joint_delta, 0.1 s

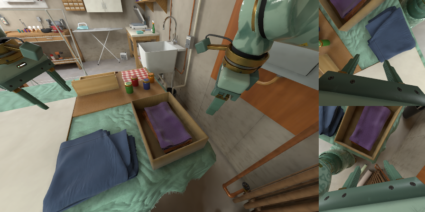R joints 121 44 -80 120 145 -122 57, 433 -160 1095, 21 2 -98, 88 -44 18, 67. L joints 107 67 -65 111 153 -135 -14, 455 322 1097, 15 -12 -98, -91 37 -18, 69. Torso joints 259. Base. Head 0 42. Camera 183 0 1300, 74 0 -67, 0 -100 0

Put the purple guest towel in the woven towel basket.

R485531526506514471464503 L505550505523512501505500
